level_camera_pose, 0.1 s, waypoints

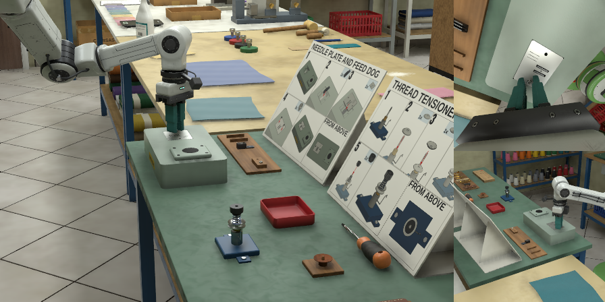R -140 564 1902, -1 100 0, -61 -1 -79, 17. Camera 638, 0 32 95, 100 1 0
R465641726499600500439499421017

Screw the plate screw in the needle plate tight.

R465641725499600500441500419000
